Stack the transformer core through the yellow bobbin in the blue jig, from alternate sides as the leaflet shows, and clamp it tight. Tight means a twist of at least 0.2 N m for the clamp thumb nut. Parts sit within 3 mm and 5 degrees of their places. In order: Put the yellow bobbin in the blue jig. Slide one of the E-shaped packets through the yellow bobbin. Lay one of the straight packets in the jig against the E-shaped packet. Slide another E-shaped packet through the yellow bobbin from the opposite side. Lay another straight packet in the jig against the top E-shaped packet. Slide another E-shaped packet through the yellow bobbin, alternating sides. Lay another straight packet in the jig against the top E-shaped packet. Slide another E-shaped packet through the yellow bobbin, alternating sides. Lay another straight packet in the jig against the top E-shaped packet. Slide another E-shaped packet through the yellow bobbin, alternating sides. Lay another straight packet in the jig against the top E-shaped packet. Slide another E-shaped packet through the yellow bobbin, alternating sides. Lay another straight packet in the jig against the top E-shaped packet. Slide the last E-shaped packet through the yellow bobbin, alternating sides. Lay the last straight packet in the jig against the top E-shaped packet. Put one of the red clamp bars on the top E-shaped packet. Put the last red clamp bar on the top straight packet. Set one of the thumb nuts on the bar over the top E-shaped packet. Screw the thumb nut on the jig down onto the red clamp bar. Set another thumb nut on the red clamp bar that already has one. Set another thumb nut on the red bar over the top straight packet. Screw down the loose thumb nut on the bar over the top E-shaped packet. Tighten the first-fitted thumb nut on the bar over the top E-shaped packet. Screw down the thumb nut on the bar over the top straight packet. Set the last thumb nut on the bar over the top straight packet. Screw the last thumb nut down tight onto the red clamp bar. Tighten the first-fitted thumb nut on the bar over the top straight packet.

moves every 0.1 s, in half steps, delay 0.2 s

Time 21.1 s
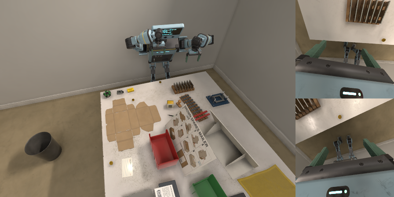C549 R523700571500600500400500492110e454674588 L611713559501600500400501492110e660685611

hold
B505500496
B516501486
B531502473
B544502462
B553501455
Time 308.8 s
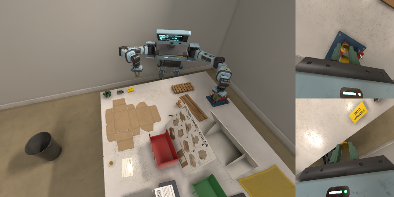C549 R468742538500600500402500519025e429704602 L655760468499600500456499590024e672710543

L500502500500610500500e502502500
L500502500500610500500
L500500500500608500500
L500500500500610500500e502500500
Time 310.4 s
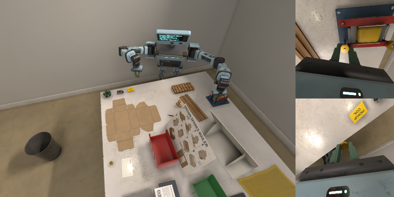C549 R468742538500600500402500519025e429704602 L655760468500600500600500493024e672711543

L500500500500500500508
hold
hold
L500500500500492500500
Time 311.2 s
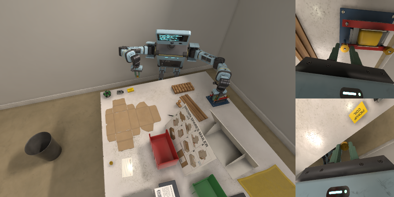C549 R468742538500600500402500519025e429704602 L655760468500600500600500508032e672711543

L500498500500388500500
L500500500500386500500e502498500
L500500500500386500500
L500500500500386500500e500494500
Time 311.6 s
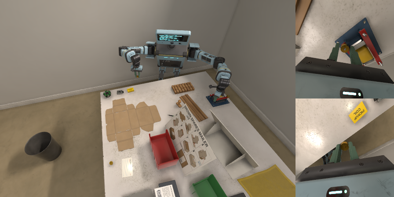C549 R468742538500600500402500519025e429704602 L655760468500600500551500586032e672711543

L500500500500388500500
L500500500500388500500
Re500500502 L500502500500388500500e498496500
L500500500500386500500
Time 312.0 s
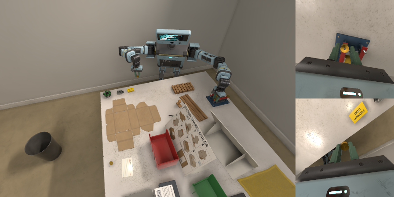C549 R468742538500600500402500519025e429703602 L655760468500600500468500595032e672710543

L500498500500386502500
L500498500500386502500e500496502
L502500500502386500500
L500500500500396500468
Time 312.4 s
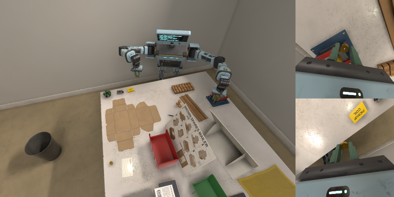C549 R468742538500600500402500519025e429703602 L655760468500600500407500537032e672709543

L500500500500434500500e500496502
L500500500
hold
L500500500500508500500
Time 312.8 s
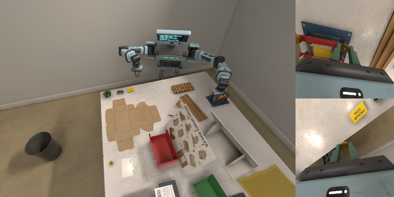C549 R468742538500600500402500519025e429703602 L655760468500600500402500478024e672709543

L500500500500544500500
L500500500500584500500
L500500500500602500500e500502500
Re500506496 L500500500500606500500
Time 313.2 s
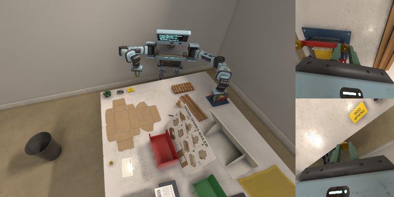C549 R468742538500600500402500519025e429703602 L655760468500600500400500499024e672709543

L500500500500606500500
L500500500500604500500
Re500502500 L500500500500606500500e500500500
L500500500500608500500
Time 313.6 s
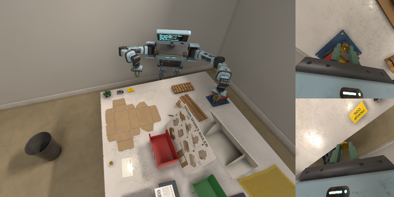C549 R468742538500600500402500519025e429704602 L655760468500600500429500571024e672709543

L500500500500608500500
L502500500498608500500e504502502
L502500500498608500500
L500500500500608500500
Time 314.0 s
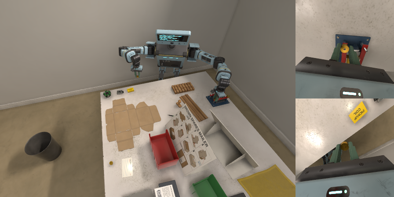C549 R468741538500600500402500519025e429704602 L655760468500600501500499600025e672710543

L498500500500606500500e500498498
L498500500500608500500
L500500500498608500500
L500500500498600500500
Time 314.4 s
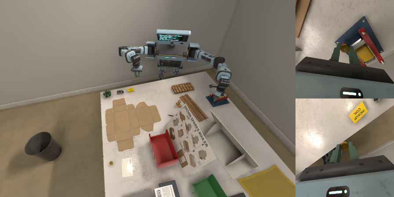C549 R468742538500600500402500519025e429704602 L655760468499600500565500576025e672710543

L500500500500564500500
hold
L500500500500504500500
hold
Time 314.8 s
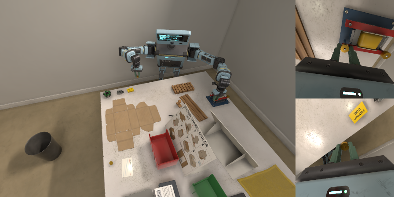C549 R468741538500600500402500519025e429704602 L655760468500600500598500520024e672711543

L500500500500506500500
L500500500500530500500e500492500
L500500500500552500500
L500500500500542500500
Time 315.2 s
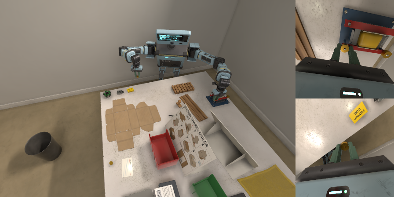C549 R468742538500600500402500519025e429704602 L655760468500600500599500515024e672712543

hold
hold
hold
L500500500500502500510
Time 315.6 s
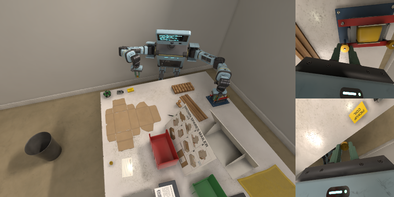C549 R468742538500600500402500519025e429704602 L655760468500600500600500493025e672711543

L500500500500502500509
hold
hold
L500498502
L500492502
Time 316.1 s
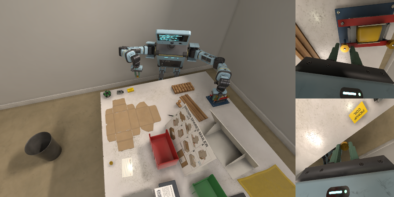C549 R468742538500600500402500519025e429704602 L655760468500600500600500492034e672711543

L500476500
L500458498
L500444498
L500436500
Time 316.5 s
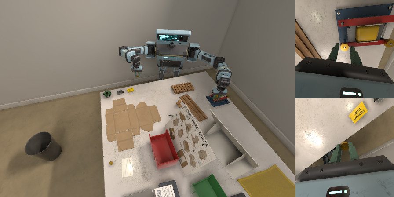C549 R468742538500600500402500519025e429704602 L655756468500600500600500492034e672710543

L500442500
L500460500
L500478500
hold
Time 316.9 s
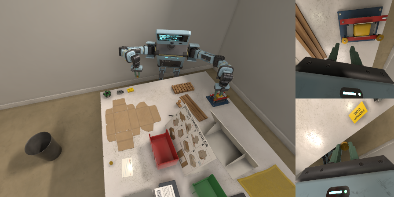C549 R468742538500600500402500519025e429704602 L655745468500600500600500492034e669705542

hold
L500500500
hold
B500500502
B500499507
B499498515
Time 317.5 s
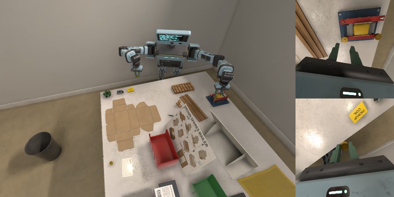C549 R468742538500600500402500519025e429704602 L655742468500600500600500492034e668704542

B499496524
B499495532
B499494539
B498493546
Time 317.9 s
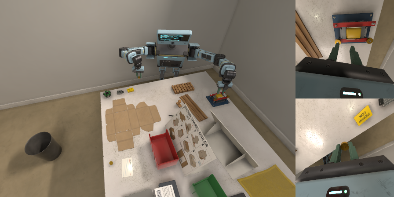C549 R472742534500600500401500515025e431704596 L662742473500600500600500496034e672704547

B498492553
B498491559
B499490564
B499489569
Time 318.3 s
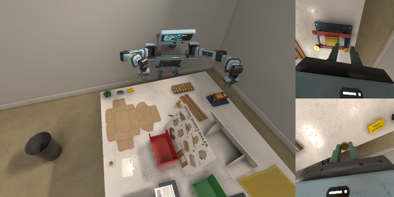C549 R485742522500600500400500501025e436704579 L682742489500600500599500510034e682704563

B498489574
B498488577
B498488578
B498488580
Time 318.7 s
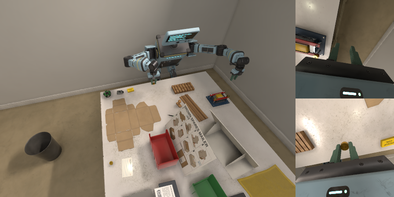C549 R512742507500600500403500477025e449704553 L712742521500600500594500534034e692704590

B498487582
B498487581
B498488580
B498488580
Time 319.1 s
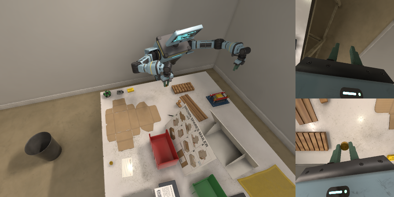C549 R539742500500600500410500456025e470704528 L731742557500600500585500553034e697704624

B498488577
B498489574
B498490570
B498490565
